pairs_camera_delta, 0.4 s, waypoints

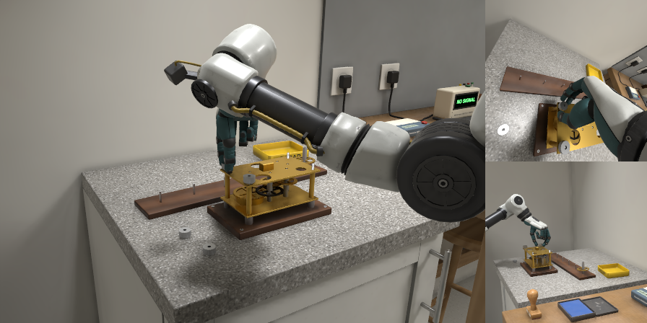R -26 1 778, -2 95 32, -11 -32 94, 22, tips 15 29 124, 23 65 125, 6 65 125, -10 41 66, -22 40 58. Base. Camera 1227, 0 -95 -32

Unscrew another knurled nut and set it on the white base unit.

position x=-1 y=+0 z=+1 rotation rx=-0.2 ry=+46.2 rz=+14.7 grip=-8 thumb thumb_x=+0 thumb_y=+4 thumb_z=+0 index index_x=+0 index_y=-4 index_z=+0 middle middle_x=+0 middle_y=-5 middle_z=+0 ring ring_x=+0 ring_y=-1 ring_z=+0 little little_x=+1 little_y=+0 little_z=+1 | base forward=+0 left=+0 turn_left=+0.0
